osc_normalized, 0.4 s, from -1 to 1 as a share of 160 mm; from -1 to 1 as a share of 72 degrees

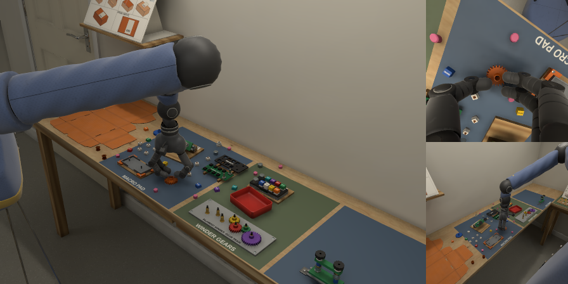R 652 -53 819, 0 0 -100, -74 68 0, 17, tips 0 -20 158, 15 19 160, -15 19 160. Base. Camera 224 -1321 1699, 37 79 -49, 91 -42 1

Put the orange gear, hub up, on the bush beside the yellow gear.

[0.003, -0.001, -0.049, 0.001, 0.002, -0.001, 0.94, 0.000, 0.026, 0.005, 0.000, -0.042, 0.005, 0.000, -0.045, 0.006, 0.000, 0.000, 0.000]
